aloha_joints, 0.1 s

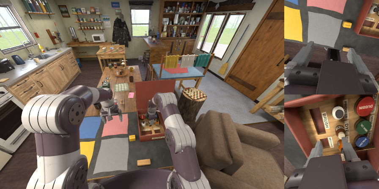R joints -4 54 7 82 0 36 -86, 536 -157 150, 1 1 -100, 100 -1 1, 54. L joints -9 16 6 104 0 53 9, 433 132 357, 0 0 -100, 0 -100 0, 94. Torso joints 807. Base. Camera 28 -11 894, 77 -10 -63, -13 -99 0
[-0.153, 0.287, 0.107, 1.822, 0.000, 0.927, 0.153, 1.00, -0.065, 0.934, 0.130, 1.439, 0.007, 0.626, -1.498, 0.58, 0.807, 0.000, 0.000, 0.000]

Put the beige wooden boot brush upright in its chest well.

[-0.153, 0.287, 0.107, 1.821, 0.000, 0.926, 0.153, 1.00, -0.107, 0.814, 0.201, 1.610, 0.010, 0.513, -1.459, 0.58, 0.807, 0.000, 0.000, 0.000]
